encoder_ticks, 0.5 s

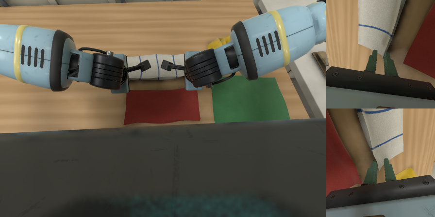R joints 124 26 -123 119 -136 68 19, 507 -110 854, 57 -1 -82, 82 1 57, 18. L joints 119 30 -117 119 43 -72 14, 506 116 855, 57 1 -82, -82 0 -57, 18. Torso joints 417. Base. Head -3 66. Camera 168 -3 1301, 41 -2 -91, -5 -100 0
3462,2340,644,3397,505,2822,2266,18,3399,2387,718,3404,2536,1228,2211,18,417,0,0,2048,2015,2797

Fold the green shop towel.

3511,2360,676,3467,558,2864,2264,18,3446,2405,749,3473,2590,1182,2214,18,418,0,0,2048,2016,2797
